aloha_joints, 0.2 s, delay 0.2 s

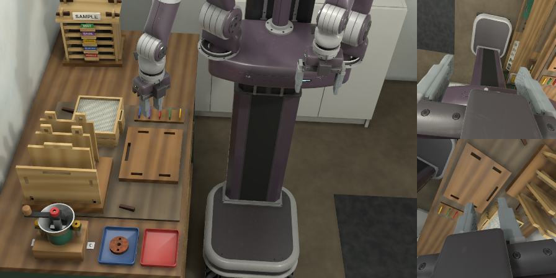R joints 35 10 17 123 -6 29 -73, 297 -371 318, -3 -5 -100, 69 -73 2, 34. L joints -25 -7 6 134 0 47 25, 273 87 413, 0 0 -100, 0 -100 0, 94. Torso joints 904. Base. Camera 1491 -186 1457, -69 -1 -72, -5 100 3
[-0.444, -0.122, 0.104, 2.332, 0.003, 0.827, 0.442, 1.00, 0.613, 0.179, 0.294, 2.150, -0.113, 0.513, -1.273, 0.36, 0.904, 0.000, 0.000, 0.000]

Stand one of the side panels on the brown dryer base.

[-0.445, -0.121, 0.103, 2.331, 0.000, 0.828, 0.445, 1.00, 0.908, 0.408, 0.251, 1.898, -0.168, 0.519, -1.941, 0.36, 0.904, 0.000, 0.000, 0.000]
